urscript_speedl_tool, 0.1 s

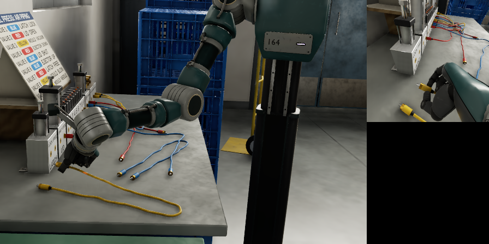R -296 452 1039, -51 86 4, 8 0 100, 2, tips 18 34 106, 18 58 108, 6 45 64, -10 42 56, -22 41 51. Base. Camera 492, 1 28 96, 100 -5 0

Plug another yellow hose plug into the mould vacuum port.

speedl(in_tool([0.086, 0.036, -0.168, -0.04, 0.41, 0.00]), a=5)
rq_move(255)
set_thumb([0.010, 0.040, -0.020])
set_index([0.010, -0.035, -0.025])
set_middle([0.000, 0.000, 0.011])
set_ring([0.001, -0.002, 0.011])
set_little([-0.004, 0.000, 0.011])
set_base([0.000, 0.000, 0.00])
